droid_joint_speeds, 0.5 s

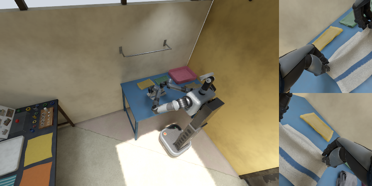R joints 30 12 -40 84 6 -73 43, 620 -28 93, -5 -1 -100, 99 9 -5, 0, tips 17 44 123, 25 59 124, 6 58 124, -13 53 121. L joints 29 46 -47 100 28 -61 48, 611 179 97, -4 0 -100, -99 11 4, 0, tips 17 -37 124, 24 -53 126, 6 -54 125, -13 -48 121. Torso joints 738. Base. Camera -315 1000 1469, 55 -36 -75, -51 -86 5

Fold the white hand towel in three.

[0.30, 0.00, -0.14, -0.48, 0.27, 0.22, 0.04, 1.00, 0.000, 0.000, 0.000, 0.000, 0.000, 0.000, 0.000, 0.000, 0.000, 0.000, 0.000, 0.000, 0.19, -0.18, -0.08, -0.45, 0.15, 0.10, -0.16, 1.00, 0.000, 0.000, 0.000, 0.000, 0.000, 0.000, 0.000, 0.000, 0.000, 0.000, 0.000, 0.000, 0.001, 0.000, 0.000, 0.000]
